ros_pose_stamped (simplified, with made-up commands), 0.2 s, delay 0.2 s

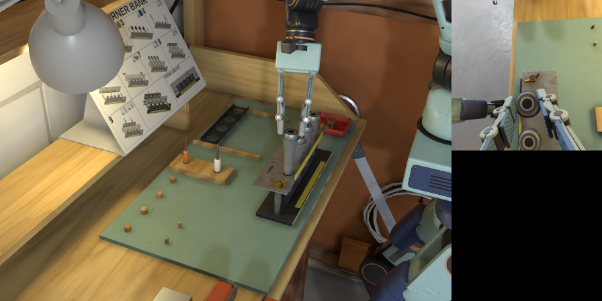R 357 141 223, -12 44 -89, 97 25 -1, 32. Base. Camera 55 1199 835, 34 -78 -53, -91 -41 2
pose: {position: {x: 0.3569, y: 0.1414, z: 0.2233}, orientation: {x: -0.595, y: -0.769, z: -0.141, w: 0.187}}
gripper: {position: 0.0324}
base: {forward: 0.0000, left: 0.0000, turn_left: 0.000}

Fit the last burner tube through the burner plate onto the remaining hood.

pose: {position: {x: 0.3569, y: 0.1414, z: 0.2173}, orientation: {x: -0.595, y: -0.769, z: -0.141, w: 0.186}}
gripper: {position: 0.0000}
base: {forward: -0.0001, left: 0.0001, turn_left: 0.000}
